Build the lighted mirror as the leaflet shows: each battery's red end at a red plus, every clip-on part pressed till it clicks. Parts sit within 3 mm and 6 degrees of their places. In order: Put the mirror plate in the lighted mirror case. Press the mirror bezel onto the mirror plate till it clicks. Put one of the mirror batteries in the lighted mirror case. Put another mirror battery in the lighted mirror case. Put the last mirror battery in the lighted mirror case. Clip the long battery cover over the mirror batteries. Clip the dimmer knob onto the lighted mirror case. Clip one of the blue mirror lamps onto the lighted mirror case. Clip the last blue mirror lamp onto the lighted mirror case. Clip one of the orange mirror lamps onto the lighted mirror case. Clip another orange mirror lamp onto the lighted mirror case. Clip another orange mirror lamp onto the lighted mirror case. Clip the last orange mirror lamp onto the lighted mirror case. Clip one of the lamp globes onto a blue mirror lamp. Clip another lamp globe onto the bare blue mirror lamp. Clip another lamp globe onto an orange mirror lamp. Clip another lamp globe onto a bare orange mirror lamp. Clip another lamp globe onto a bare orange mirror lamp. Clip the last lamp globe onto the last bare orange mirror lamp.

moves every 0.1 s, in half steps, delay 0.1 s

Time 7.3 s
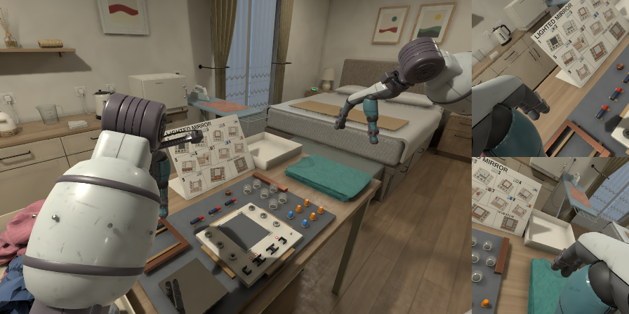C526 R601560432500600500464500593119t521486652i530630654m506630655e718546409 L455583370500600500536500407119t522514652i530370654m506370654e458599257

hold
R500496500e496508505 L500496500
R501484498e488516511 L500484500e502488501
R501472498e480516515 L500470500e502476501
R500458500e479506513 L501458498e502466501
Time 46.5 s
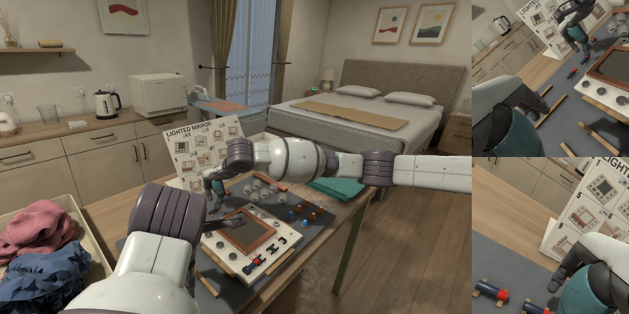C526 R485628427501600501439499579019t521530653i523586655m509554593e616585413 L474604336499600500540501408119t521512652i530372654m506372654e482583203

hold
R501502497
hold
hold
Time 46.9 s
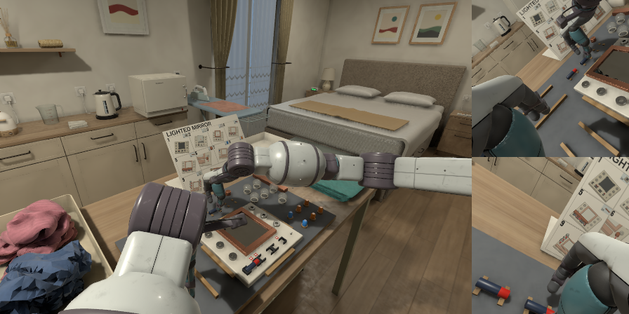C526 R485631428500600502439498579019t521530653i523586655m509554593e617586413 L474604336499600500540501408119t521512652i530372654m506372654e482583203

R500512500t500504500i501494500
R500524500t500505500i501493500
R501530497t500505500i501493500
R499526498t500505500i501493500
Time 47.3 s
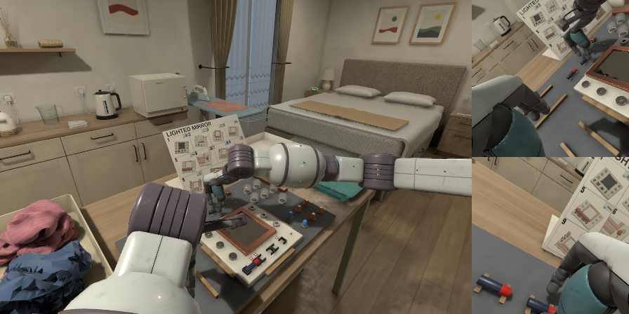C526 R485634428500600502439498579014t522533653i523582655m509554593e617588412 L474604336499600500540501408119t521512652i530372654m506372654e482583203

R500516500t500504500i501493500
Rt500504500i501493500
R500502500t500505500i501493500
Rt500505500i501492499
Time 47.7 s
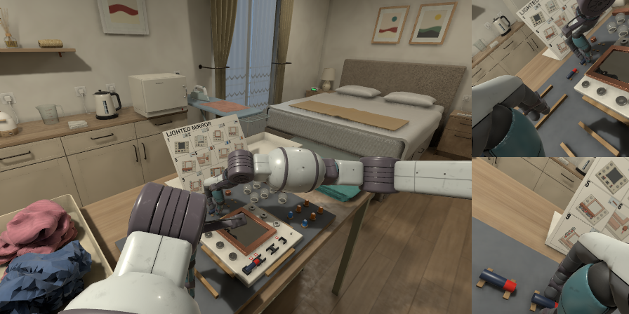C526 R485637427499600502439498579006t522538653i524574656m509554593e617589411 L474604336499600500540501408119t521512652i530372654m506372654e482583203

Rt500505500i500497499
Rt500505500
Rt500503499i501493498m500500499
Rt500506498i501488497m500500496
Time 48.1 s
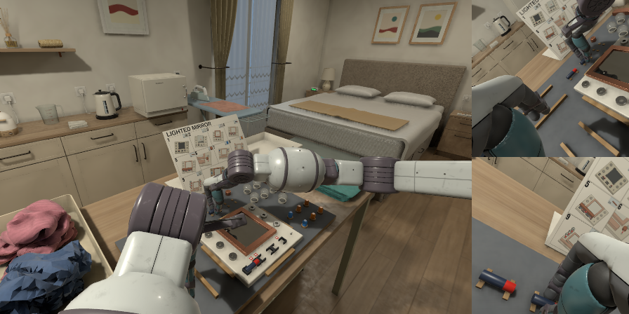C526 R485637427499600502439498579001t522542654i524573656m509554593e617589411 L474604336499600500540501408119t521512652i530372654m506372654e482583203

R500508500i502487497
R500510500t501506498m500500496
R502512499t501507498i502490497m500500496
Rm500500496
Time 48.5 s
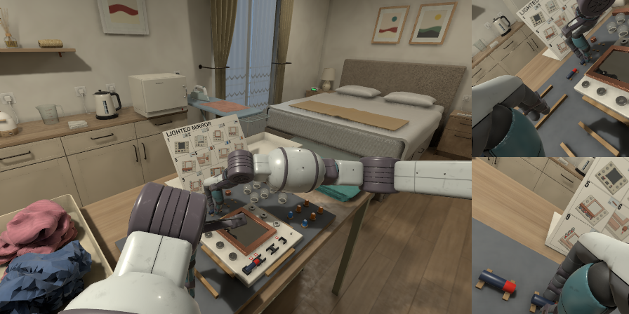C526 R485637428499600502439498579000t522542653i524570656m509554589e617589411 L474604336499600500540501408119t521512652i530372654m506372654e482583203

Rm500500496
hold
R501510497m500500496
R500504500
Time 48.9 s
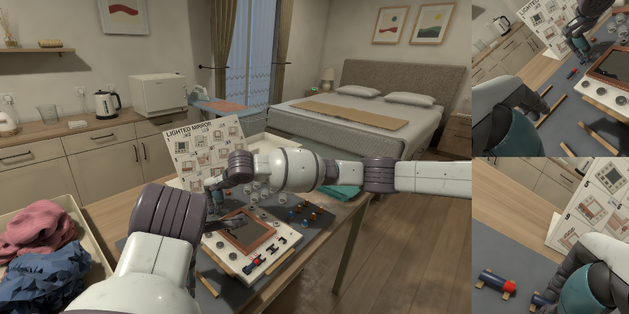C526 R485637428499600502439497579000t522542653i525570656m509554584e617589411 L474604336499600500540501408119t521512652i530372654m506372654e482583203

R498498501500500500500m500500496
R498494501e500490504
R498488501m500501498
R499482503
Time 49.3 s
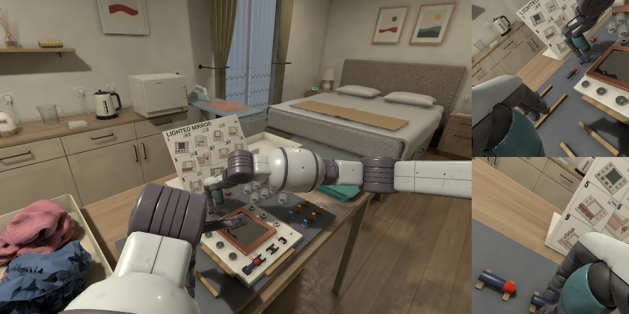C526 R485637428499600502439497580000t522542653i525570656m509555580e617589411 L474604336499600500540501408119t521512652i530372654m506372654e482583203

R500480500
R502466499
R506454494
R531458474502500499500
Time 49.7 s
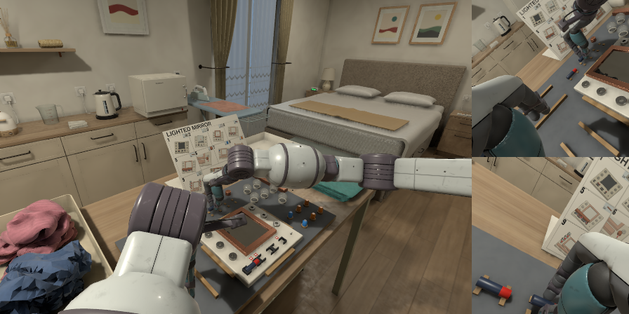C526 R485632428499600502439497580001t522542653i525570656m509555579e617587412 L474604336499600500540501408119t521512652i530372654m506372654e482583203

R561472449503500496500e543498520
R582488433503500494500e554506520
R587496430503500494500e553512517
R588504427503500494500e550516512
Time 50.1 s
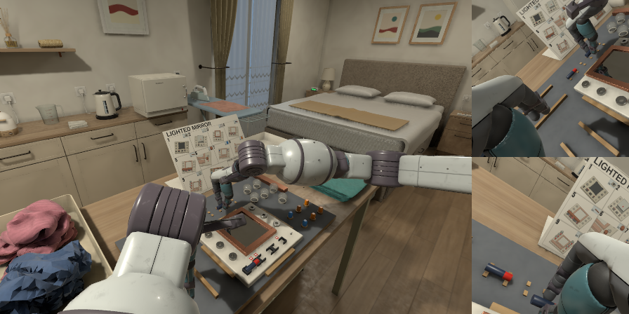C526 R493626421500600504439496579001t522542653i525570656m509555579e624586416 L474604336499600500540501408119t521512652i530372654m506372654e482583203

R585506426502500492500e545514507
R585504426502500492500e540512506
R587504425502502492500e537512505
R588504427504502491500e533512502
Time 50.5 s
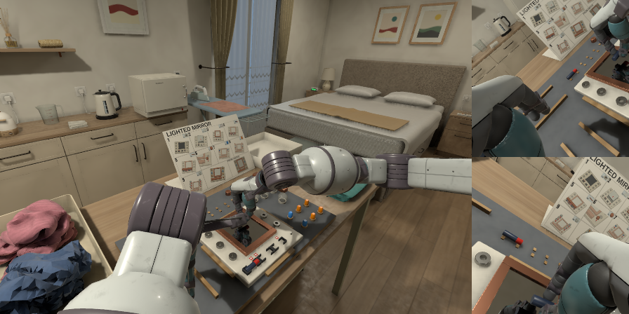C526 R511626406503600507439496579001t522542653i525570656m509555579e635589418 L474604336499600500540501408119t521512652i530372654m506372654e482583203

R586502428504500491500e530512500
R581506431502500492500e526514497
R571506438503500494500e520514498
R546512459e512510498
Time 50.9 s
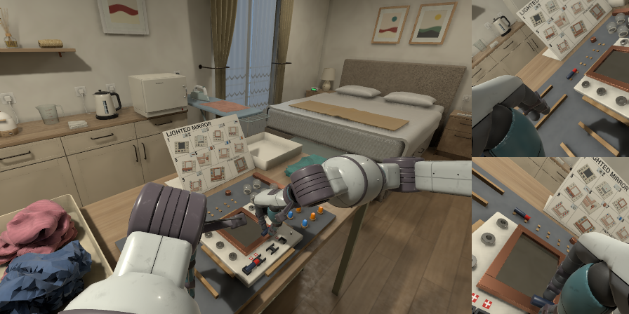C526 R531626389507599511439496579001t522542653i525570656m509555579e642592418 L474604336499600500540501408119t521512652i530372654m506372654e482583203

R521520480
R504514495
R500508500498500496500
R500502500
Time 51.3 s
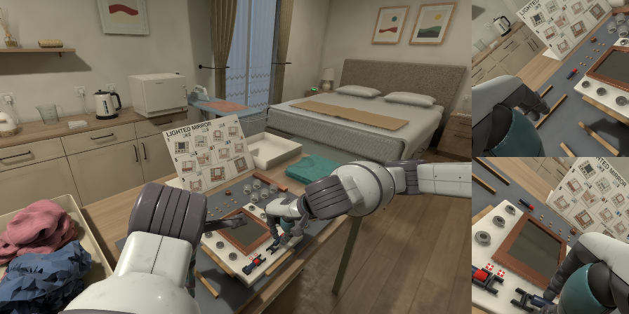C526 R537628384508599512439495579001t522542653i525570656m509555579e645594418 L474604336499600500540501408119t521512652i530372654m506372654e482583203

hold
hold
R501502502500502500500
R502506504498504501500
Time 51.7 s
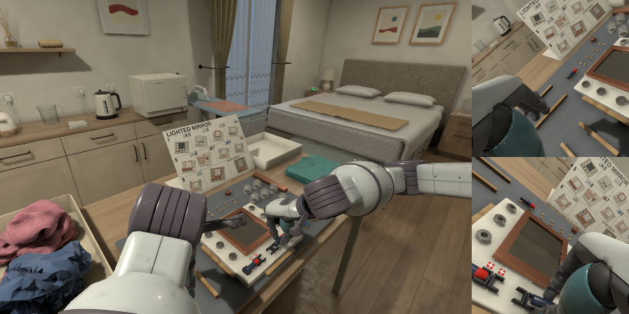C526 R537629384509599511439497579001t522542653i525570656m509555579e644594418 L474604336499600500540501408119t521512652i530372654m506372654e482583203

R502508504
R501508502
R500510500
R500510500501500502500
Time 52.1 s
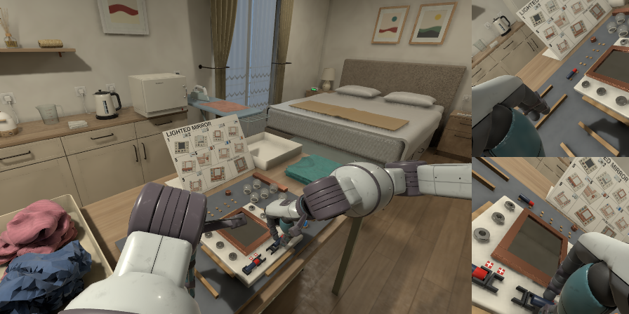C526 R538630384509599510441497580001t522542653i525570656m509555579e645595417 L474604336499600500540501408119t521512652i530372654m506372654e482583203

R497506499
R496504497499500503500
R499504498492500507500
R503504501488500511500
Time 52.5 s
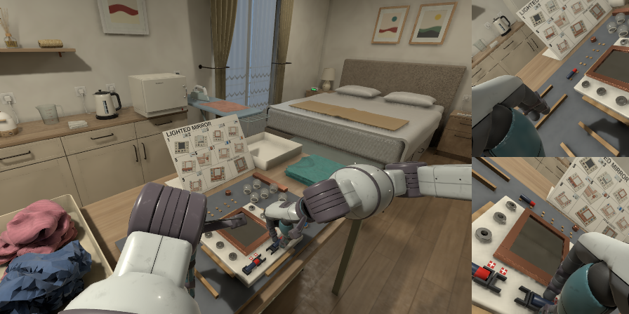C526 R537632384508599510441496580001t521542653i525570656m509555579e645596417 L474604336499600500540501408119t521512652i530372654m506372654e482583203

R505504504487500514500
R505504504489500513500
hold
hold
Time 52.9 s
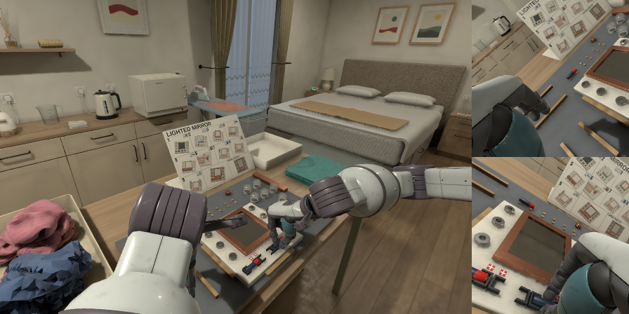C526 R537633384500600502441498581001t521542653i525570656m509555579e653598417 L474604336499600500540501408119t521512652i530372654m506372654e482583203

hold
hold
Rt501506498i500494498
Rt500502499i500498499
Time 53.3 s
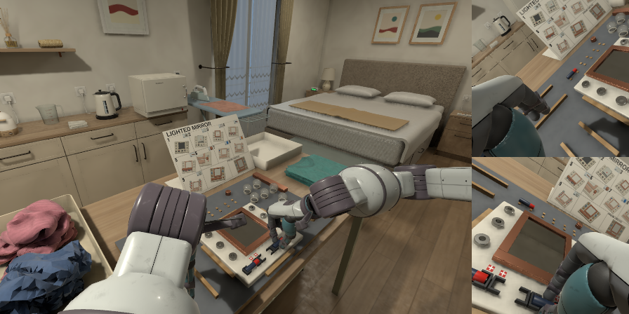C526 R537633384499600501441498581001t521542653i525570656m509555579e654598417 L474604336499600500540501408119t521512652i530372654m506372654e482583203

Rt500499500i500501500
R500498500
R500480500i500501500e495488507
R496460502t500499500i500501500e487480509
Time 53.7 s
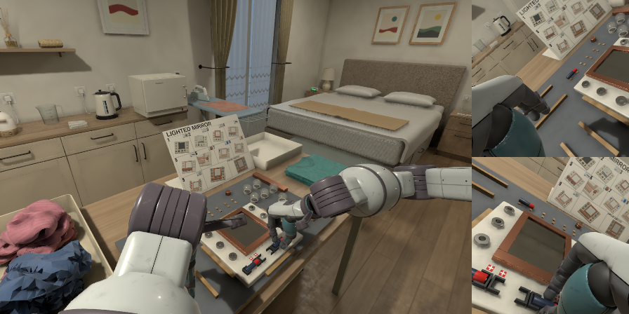C526 R538632384499600501441498581003t521540654i525571656m509555579e654598417 L474604336499600500540501408119t521512652i530372654m506372654e482583203

R470454512t500497500i499504500m500500502e468476508
R441462525t500494500i499508500m500499506e449480503
R419480535t500492500i498510499m500499505e438484500
R407494539500498500500t500490500i498511499m500499509e435488494
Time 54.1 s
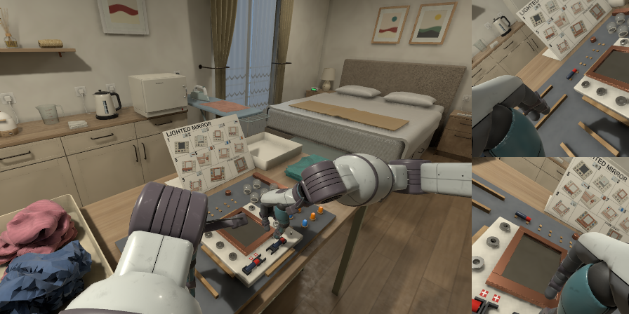C526 R530624388499600501441498581009t521536653i524576655m509555583e647594418 L474604336499600500540501408119t521512652i530372654m506372654e482583203

R404502541t500493500e433490491
R405502543t500497500m500500506e434488488
R405502543t501501500e433488486
R403502544t500502500m500500503e434486484
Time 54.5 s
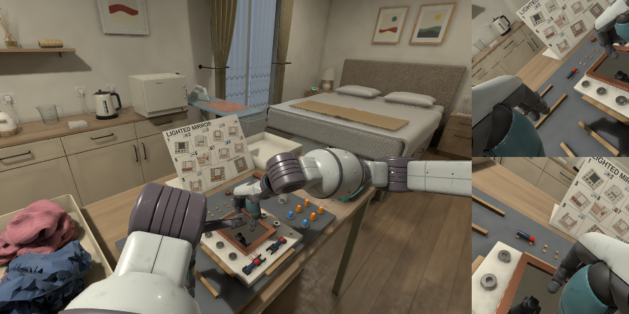C526 R512624395500600501440499580021t521529653i522585655m509554590e633591417 L474604336499600500540500408119t521512652i530372654m506372654e482583203

R404504541501498502500e433486482
R404502541e431484478
R404504541e430484477
R405504543504500503500e428480473
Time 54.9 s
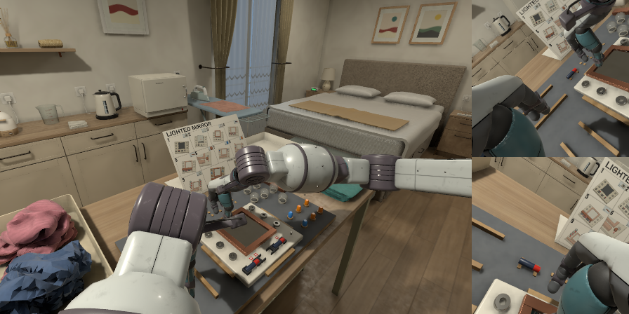C526 R489625405501600500440500580019t521530653i522586655m509554593e618588413 L474604336499600500540500408119t521512652i530372654m506372654e482583203

R408510541e431482469
R415514537e437486468
R446530522502498504500e464502476
R480538509e491514487
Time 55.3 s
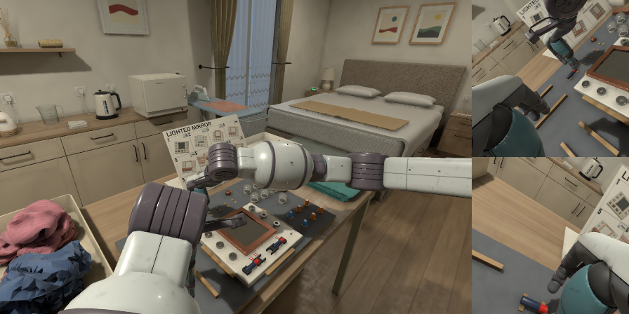C526 R473626413501600501440500580019t521530653i522586655m509554593e603584406 L474604336499600500540501408119t521512652i530372654m506372654e482583203

R499530503
hold
hold
hold
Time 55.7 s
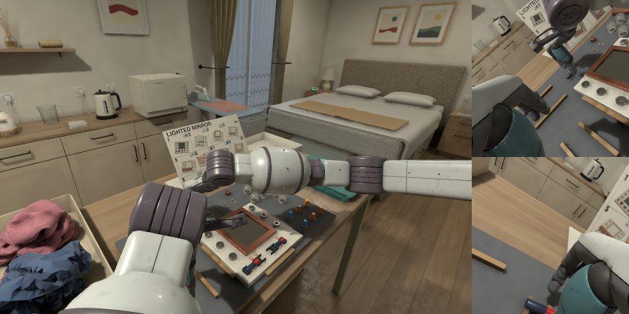C526 R471632414500600502439498579019t521530653i522586655m509554593e602585404 L474604336499600500540501408119t521512652i530372654m506372654e482583203

hold
hold
R500512500t500504500i500497500
R500522500t500506500i500495500
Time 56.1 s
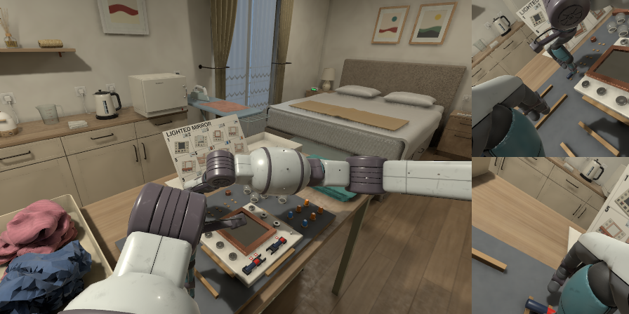C526 R470632414499600502439498579019t521531653i522586655m509554593e602586404 L474604336499600500540501408119t521512652i530372654m506372654e482583203

R499530498
R498524501500502500500t500505500i500495500
R498516501t500505500i501495500
Rt500505500i501495500
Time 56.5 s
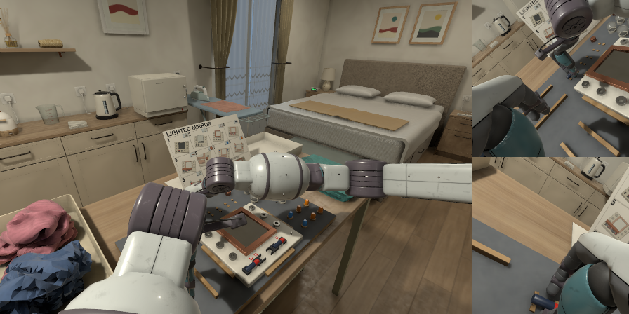C526 R470637414500600502439498579011t521536653i523581655m509554593e602588403 L474604336499600500540501408119t521512652i530372654m506372654e482583203

Rt500506500i500495500
Rt500506499i500495500
Rt500507499i500495500
Rt501507499i501495500
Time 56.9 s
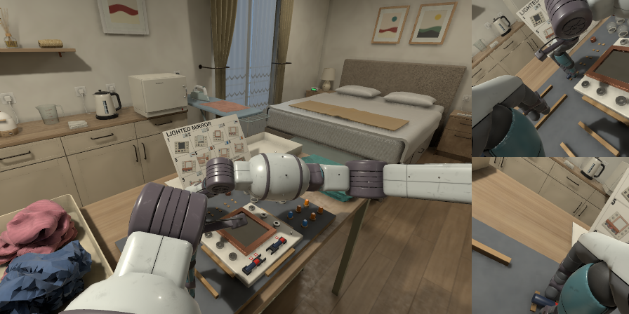C526 R470637414499600502440498580002t521541654i524574655m509554593e602588403 L474604336499600500540501408119t521512652i530372654m506372654e482583203

R501502502i500499500
Rt501504499i501497499m500500499
R501508502t501506498i501493498m500500497
R499510503t500507497i501492497m500499496
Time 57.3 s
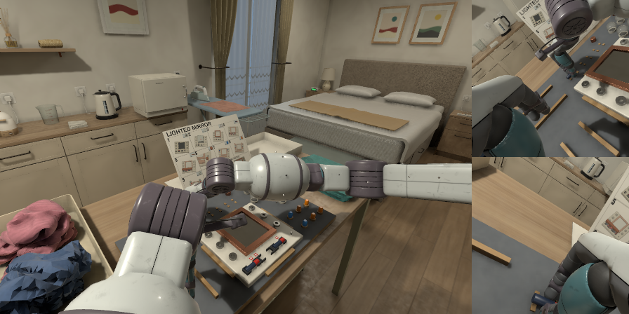C526 R470637414499600502440498580000t521543654i524573655m509554593e602588403 L474604336499600500540501408119t521512652i530372654m506372654e482583203

R500512500t500508498i501491498m500500496
Ri501492498m500500496
Rt501509498m500500496
Rm500500496
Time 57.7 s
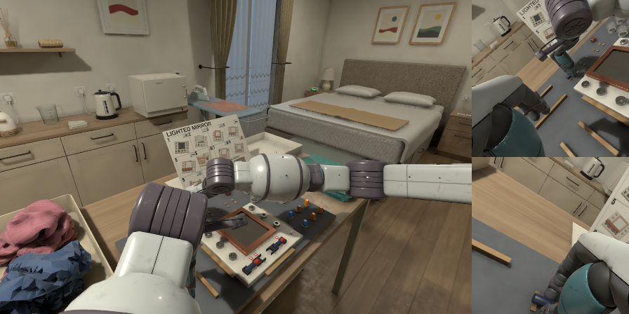C526 R470637414499600502440498580000t521543653i524572655m509554588e602588403 L474604336499600500540501408119t521512652i530372654m506372654e482583203

R501510502
R500504500m500500496
R500498500
R500492500m500500496
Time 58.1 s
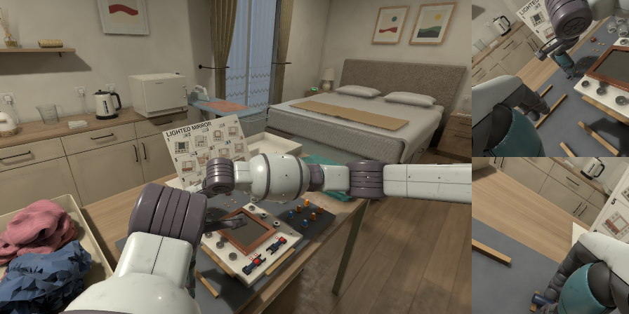C526 R470637414499600502440498580000t521543653i524572655m509554584e602588403 L474604336499600500540501408119t521512652i530372654m506372654e482583203

R500488500
R500484500
R502480499t501508498m500502498e499486507
R504466498500496500500e503480514
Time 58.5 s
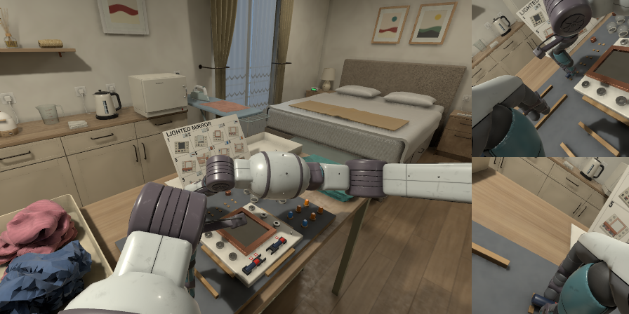C526 R470635414499600502440498580000t521543653i524572655m509554580e602588403 L474604336499600500540501408119t521512652i530372654m506372654e482583203

R507454496500488500500
R523466483500464500500
R539482472502438499500
R551496468502424499500e582496546
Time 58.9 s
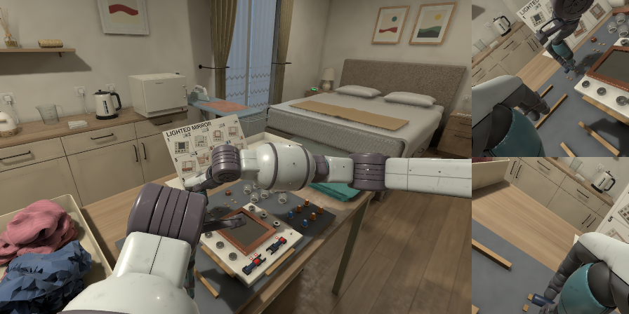C526 R473628411499600503427498568000t521543653i524572655m509556578e605585407 L474604336499600500540501408119t521512652i530372654m506372654e482583203

R552496465502420499500e579488544
R552498465502420499500e571488539
R551500463500420500500e563488532
R552498465500420500500
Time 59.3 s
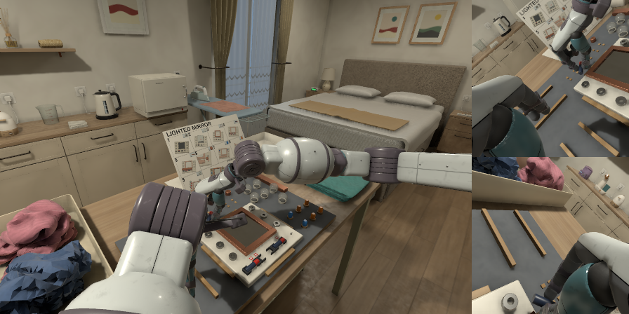C526 R483627405499600505403497524000t521543653i524572655m509556578e621583416 L474604336499600500540501408119t521512652i530372654m506372654e482583203

R550494466500420500500
R552498465500420500500
R550498466500420500500
R550498466498420501500
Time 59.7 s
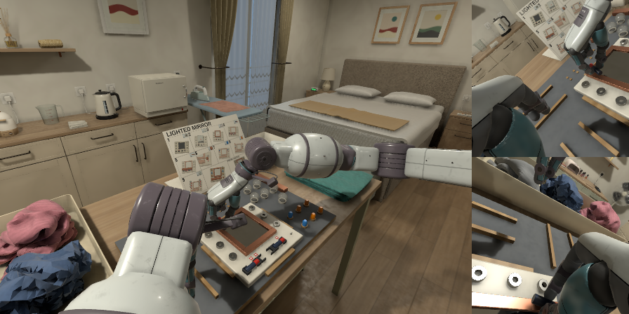C526 R493626397496600506405498468000t521543653i524572655m509556578e630581420 L474604336499600500540501408119t521512652i530372654m506372654e482583203

R549498464498420501500
R551498463500420500500
R550498466500420500500e481498494
R550500466500418500500e474494494
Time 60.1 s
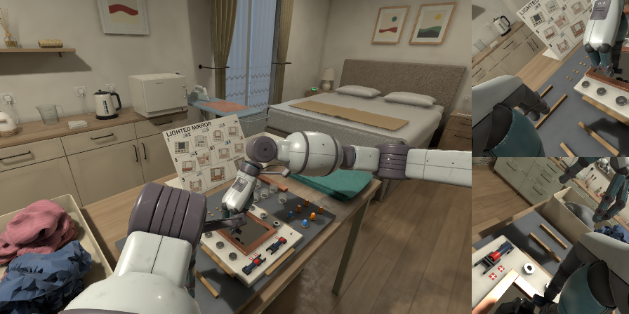C526 R505626389491600503444498417000t521543653i524572655m509556578e632582420 L474604336499600500540501408119t521512652i530372654m506372654e482583203

R549498464500418500500e470494491
R549498464500420500500e467496490
R549498464500420500500e465494490
R550500466500420500500e463492491
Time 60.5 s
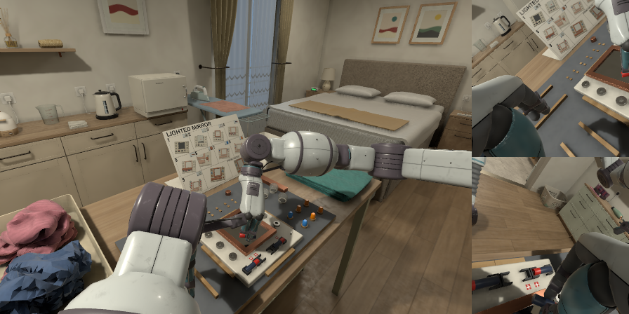C526 R514625383488599499491498400000t521543653i524572655m509556578e627581419 L474604336499600500540501408119t521512652i530372654m506372654e482583203

R548498467500420500500e462490489
R546504468499426498500e464492488
R539512472499436498500e469496489
R523520483499460498500
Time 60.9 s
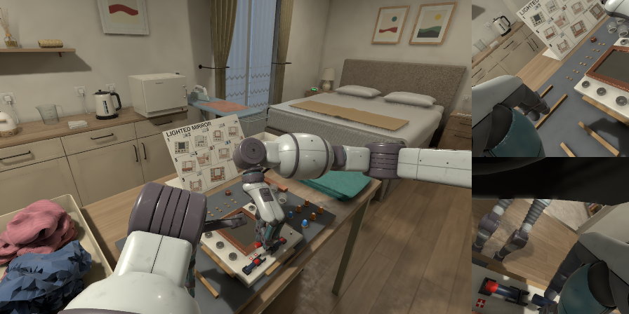C526 R525625375489599491551498414000t521543653i524572655m509556578e621579418 L474604336499600500540501408119t521512652i530372654m506372654e482583203

R507524492501484497500
R502516499
R500508500
hold
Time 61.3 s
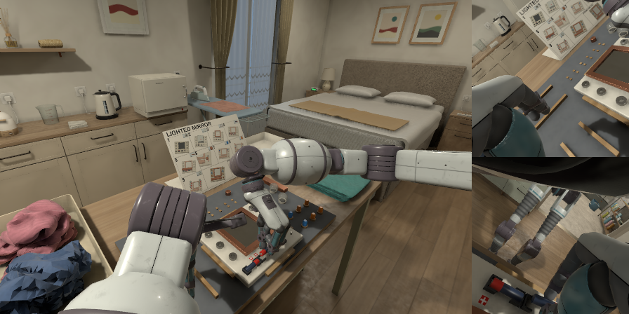C526 R527629373491599490561497421000t521543653i524572655m509556578e619581416 L474604336499600500540501408119t521512652i530372654m506372654e482583203

hold
R498504501498502501500
R499506503498504501500
R499508503
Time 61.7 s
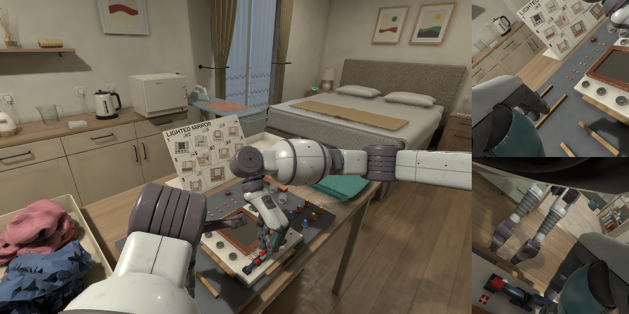C526 R527629373491599490560497420000t521543653i524572655m509556578e619581416 L474604336499600500540501408119t521512652i530372654m506372654e482583203

R500508500
R500510500
R500510500
R501506502
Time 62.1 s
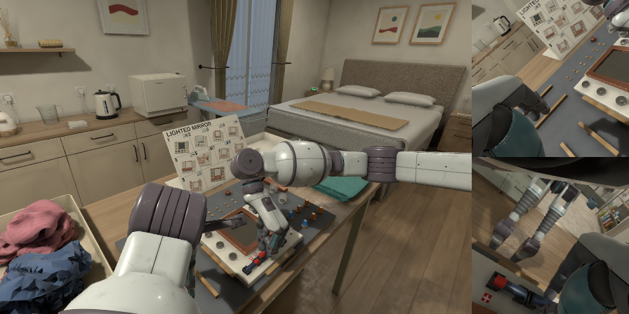C526 R527631374491599490559497419000t521543653i524572655m509556578e619582416 L474604336499600500540501408119t521512652i530372654m506372654e482583203

R504502503502500499500
R504502503506500494500
R499504498510500490500
R495506496513500486500e469478494
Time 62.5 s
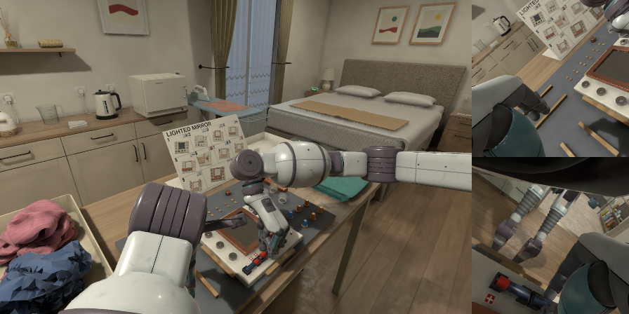C526 R527632374493599492559498419000t521543653i524572655m509556578e619582416 L474604336499600500540501408119t521512652i530372654m506372654e482583203

R493504495511500487500e469470497
R496500497508500493500
hold
hold
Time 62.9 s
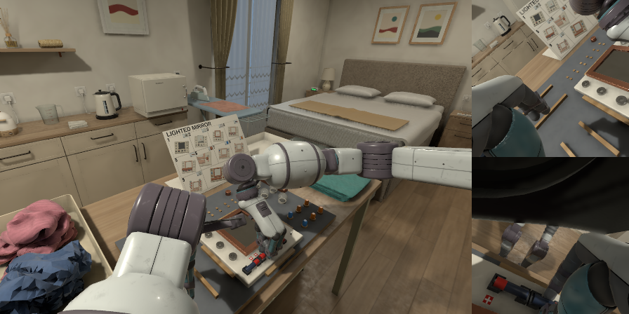C526 R527633374500600499559499419000t521543653i524572655m509556578e614577415 L474604336499600500540501408119t521512652i530372654m506372654e482583203

hold
Rt501506498i501494498
R499502498t500502499i500498499
Rt500499500i500501500
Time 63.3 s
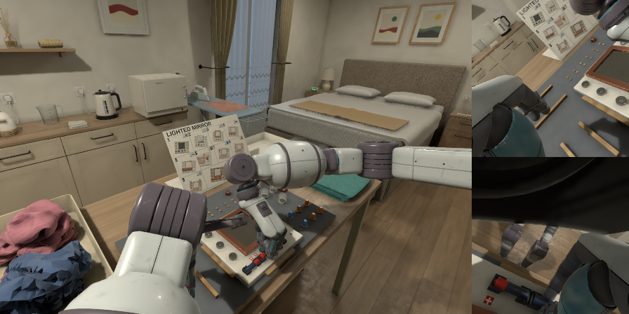C526 R527633374500600499559499419000t521543653i524572655m509556578e614577415 L474604336499600500540501408119t521512652i530372654m506372654e482583203

R498496501
R500478504500502500500t500499500i500501500e499472510
R500458513500506500500i500501500e503448519
R502450549500516500500t500497500i499503500e521448525
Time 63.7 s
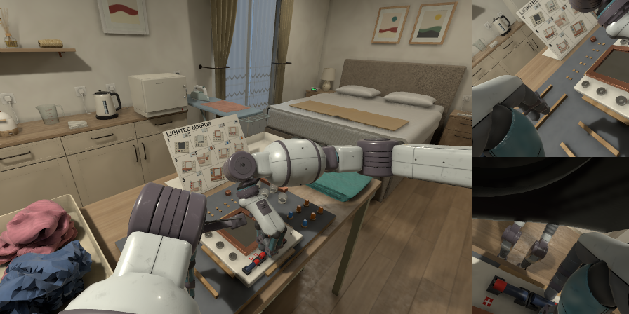C526 R527631374500600499559499419003t521541654i524573655m509556578e614576416 L474604336499600500540501408119t521512652i530372654m506372654e482583203

R505458584500528500500t500495500i499507500m500499506e538466527
R506462604499536498500i499505500m500499505e547476527
R506462606500538500500t501498500m500499509e545478523
R505460605500538500500m500500506e541476521
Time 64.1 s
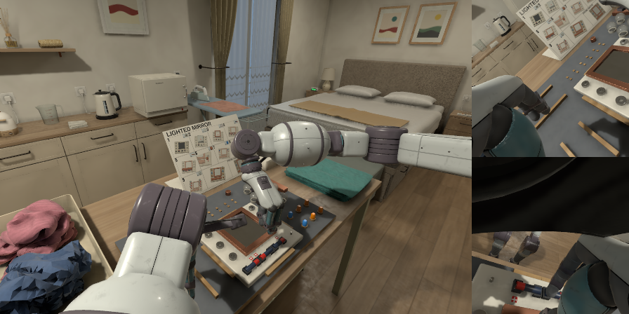C526 R528621391501600499540499408009t521537653i523579655m509555583e620567421 L474604336499600500540501408119t521512652i530372654m506372654e482583203

R503464597500534500500m499501505e535478518
R502480574500526500500m499500503e525486512
R503498546502516499500m500500503
R501502522503508501500
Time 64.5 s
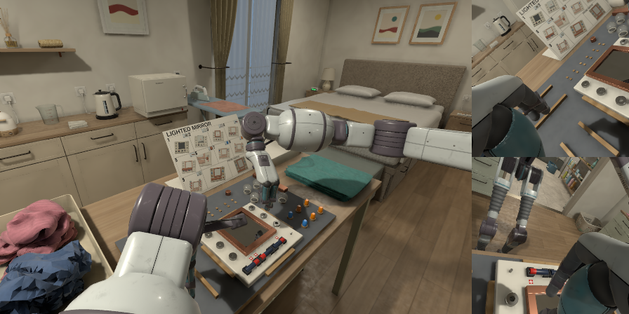C526 R528615409500600499519499402009t521537653i523579655m508555590e627563425 L474604336499600500540501408119t521512652i530372654m506372654e482583203

R499502507m500500502
Rm500500502
R499500498500500500500
B501500500
R500500500 B509500500
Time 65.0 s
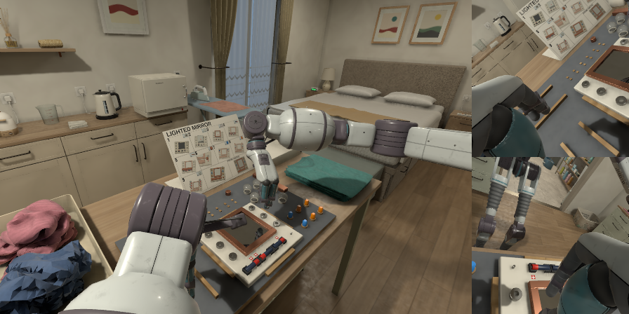C526 R529615411500600500517500401009t521537653i523579655m509555592e628563425 L474604336499600500540501408119t521512652i530372654m506372654e482583203

B523500500
B534500500
B535500500
B524500500
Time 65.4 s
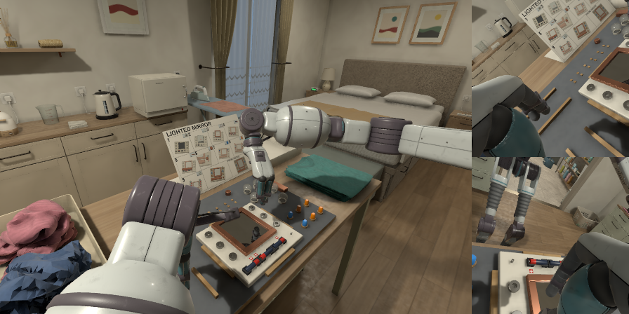C526 R526614414499600500517500401009t521537653i523579655m509555593e623563431 L471603339498600501540501408119t521512652i530372654m506372654e477583208

hold
hold
L513486486501500502500
hold
